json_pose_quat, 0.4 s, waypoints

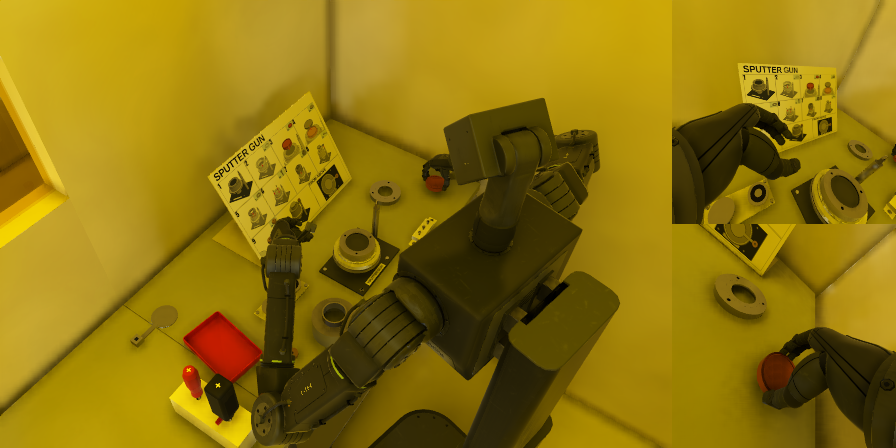R 502 -463 33, 0 0 -100, 100 7 0, 52, tips 13 8 105, 20 73 105, 5 73 105, -8 33 51, -18 33 46. L 474 59 232, 7 -76 -64, -100 -9 0, 27, tips 12 -19 104, 20 -59 105, 6 -59 105, -9 -34 56, -18 -33 50. Base. Camera -237 588 1249, 50 -44 -75, -66 -75 0
{"right": {"position": [0.502, -0.463, 0.033], "rotation": [0.001, -0.681, -0.732, -0.001], "gripper": 0.052, "thumb": [0.013, 0.008, 0.105], "index": [0.020, 0.073, 0.105], "middle": [0.005, 0.073, 0.105], "ring": [-0.008, 0.033, 0.051], "little": [-0.018, 0.033, 0.046]}, "left": {"position": [0.474, 0.059, 0.232], "rotation": [0.285, 0.670, -0.611, 0.312], "gripper": 0.027, "thumb": [0.012, -0.019, 0.104], "index": [0.020, -0.059, 0.105], "middle": [0.006, -0.059, 0.105], "ring": [-0.009, -0.034, 0.056], "little": [-0.018, -0.033, 0.050]}, "base": [0.000, 0.000, 0.000]}

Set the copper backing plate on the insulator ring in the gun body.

{"right": {"position": [0.502, -0.462, 0.045], "gripper": 0.037, "thumb": [0.015, 0.032, 0.100], "index": [0.019, 0.060, 0.104], "middle": [0.005, 0.061, 0.103], "ring": [-0.008, 0.034, 0.048], "little": [-0.018, 0.034, 0.043]}, "left": {"index": [0.020, -0.060, 0.105], "middle": [0.006, -0.060, 0.106], "little": [-0.018, -0.033, 0.049]}}
